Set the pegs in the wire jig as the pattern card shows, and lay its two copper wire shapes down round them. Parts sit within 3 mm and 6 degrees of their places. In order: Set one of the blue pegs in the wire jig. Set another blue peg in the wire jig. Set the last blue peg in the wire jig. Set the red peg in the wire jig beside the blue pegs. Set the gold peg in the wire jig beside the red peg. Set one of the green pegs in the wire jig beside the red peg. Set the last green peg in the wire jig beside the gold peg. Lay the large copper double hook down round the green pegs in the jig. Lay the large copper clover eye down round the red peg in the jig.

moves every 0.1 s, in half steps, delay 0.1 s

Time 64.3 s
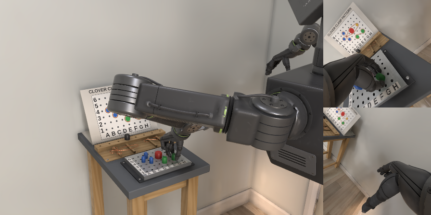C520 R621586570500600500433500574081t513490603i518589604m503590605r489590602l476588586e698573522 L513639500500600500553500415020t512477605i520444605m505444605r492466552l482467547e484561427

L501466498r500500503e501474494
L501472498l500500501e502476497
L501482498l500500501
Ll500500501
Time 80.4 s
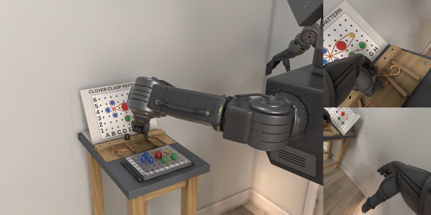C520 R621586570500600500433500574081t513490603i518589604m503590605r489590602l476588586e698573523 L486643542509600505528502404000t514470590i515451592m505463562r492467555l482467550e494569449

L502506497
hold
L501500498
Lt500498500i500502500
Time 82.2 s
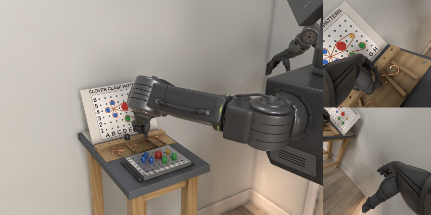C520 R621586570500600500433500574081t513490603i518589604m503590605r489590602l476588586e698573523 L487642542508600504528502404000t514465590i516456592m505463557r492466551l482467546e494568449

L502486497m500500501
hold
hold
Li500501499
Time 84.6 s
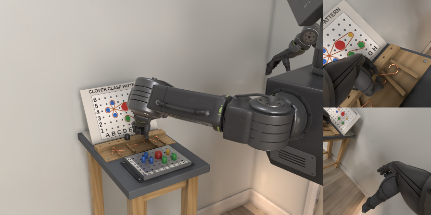C520 R621586570500600500433500574081t513490603i518589604m503590605r489590602l476588586e698573523 L487644542507600504528502404000t514470591i515450592m505464562r492466555l482467550e494569449

Lt500495500
Li500504500
Lt500501500i500500499
Lt501498498i501503498
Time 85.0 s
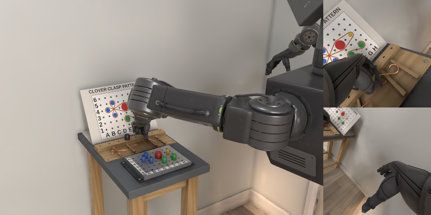C520 R621586570500600500433500574081t513490603i518589604m503590605r489590602l476588586e698573523 L486644542508600504528502404000t514465591i516454592m505464562r492466555l482467550e494569449

Lt501495497i501506497m500500498r500500498l501499498
Lt501492496i501508496m500500497
Lt501495498i501505498r500500498
L501494498t500499499i500501499m500500497r500500498l500500498
L501490498r500500498
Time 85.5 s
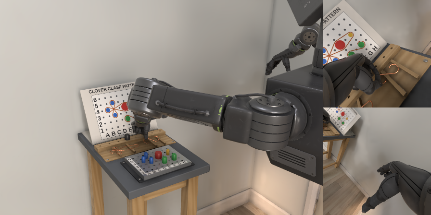C520 R621586570500600500433500574081t513490603i518589604m503590605r489590602l476588586e698573523 L486644542507600504528502404000t515465590i516456591m506464559r492466553l482466548e494569449

L502484497t500499499i500501499m500500498r500500498l500500498e499490502
L500482496r500499498e502484501
L500478496
L499478497
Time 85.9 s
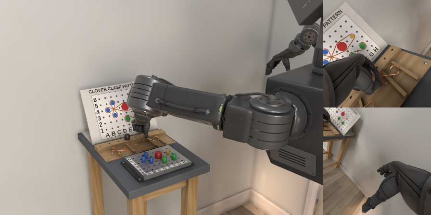C520 R621586570500600500433500574081t513490603i518589604m503590605r489590602l476588586e698573522 L486642542507600504528502404000t515465590i516455591m506464557r492465551l482466546e494568449

hold
Ll500500501
Lr500500501
hold
hold
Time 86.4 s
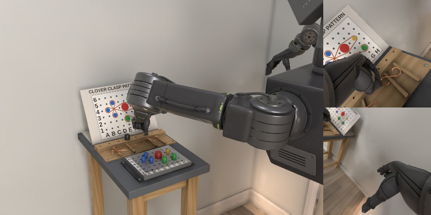C520 R621586570500600500433500574081t513490603i518589604m503590605r489590602l476588586e698573522 L486640542508600504528502404000t515465590i516455591m506464557r492465551l482466546e493566449

L500504500i500501500m500500501
L497510501499500497500t500501500i500499500m500500502r500500501l500500501
L497514501t500504501i499496501m500501503r500500502l500500502
L498514499t500504501m500501503l500500502
L501508498m500500503r500500502
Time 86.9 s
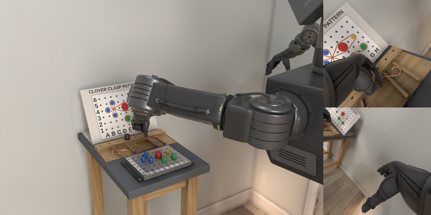C520 R621586570500600500433500574081t513490603i518589604m503590605r489590602l476588586e698573522 L486641542509600504528501404000t515467590i515453592m506464559r492465553l482467548e494568450

L501504498l500500501
Lt500501500l500500501
Lm500499501r500501501
Lr500501502l501501501
hold
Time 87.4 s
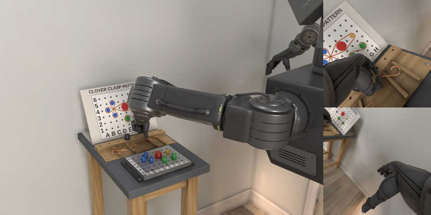C520 R621586570500600500433500574081t513490603i518589604m503590605r489590602l476588586e698573522 L486642543509600504528501404000t514469590i515451592m506464562r492466555l482467549e494569450

L500500496
L502502492
L503506490
L502508492
L503506495
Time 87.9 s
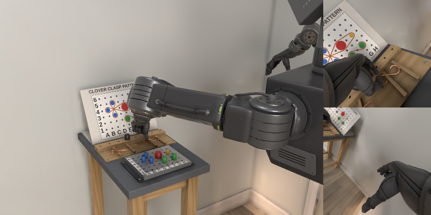C520 R621586570500600500433500574081t513490603i518589604m503590605r489590602l476588586e698573522 L486643542509600504528501404000t514469590i515451592m506463562r492466556l482467550e494569450

L502504497
hold
hold
Lt500495500i501505500
hold
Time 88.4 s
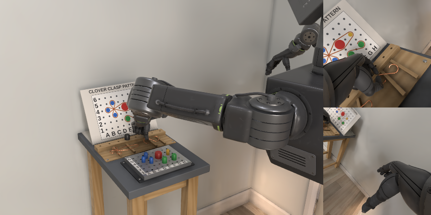C520 R621586570500600500433500574081t513490603i518589604m503590605r489590602l476588586e698573522 L487644542509600504528501404000t514469590i515451592m506463562r492466556l482467550e494569450

Li501505499
Lt500500499i500501499
Lt501497498i501504498m500500499r500500499l500500499
Lt500498498i500503498m500500497r500500497l500500498
Lt501495498i501506497
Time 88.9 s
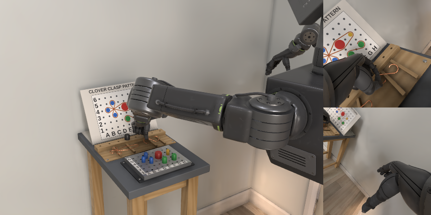C520 R621586570500600500433500574081t513490603i518589604m503590605r489590602l476588586e698573522 L487644542509600504528501404000t515465590i516456592m506463562r492466555l482467550e494569450

Lt500498499i500502499m500500497r500500498l500500498
L499496497m500500497r500500498
L499492497i500502499l500499498
L499488497
L501482498r499499499
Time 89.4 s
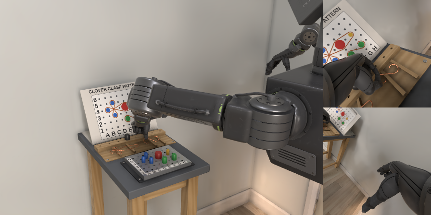C520 R621586570500600500433500574081t513490603i518589604m503590605r489590602l476588586e698573522 L486644542509600504528501404000t514465590i516456592m506463557r492466552l482467547e494569449

L502480497
L502478497
L499480497
Lt500499499
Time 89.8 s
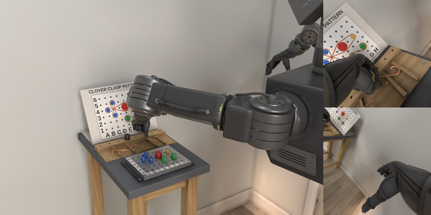C520 R621586570500600500433500574081t513490603i518589604m503590605r489590602l476588586e698573522 L487641542509600504528501404000t514465590i516456592m506463557r491465551l482466546e493567449

hold
hold
hold
L500506500i500501499m500500501
L499512502t501501500i500498500m500500502r500500502l500500501
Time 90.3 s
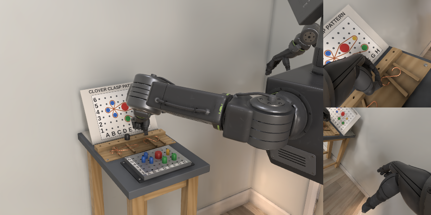C520 R621586570500600500433500574081t513490603i518589604m503590605r489590602l476588586e698573522 L486639542509600504528501404000t514466590i516457592m506463557r491465551l482466546e493567449

L499516502t500503500i499496500m499500505r501501503
L498514499t500503501i499496500l500500501
Lr500501502l500500501
L499504497r500500502l501501503
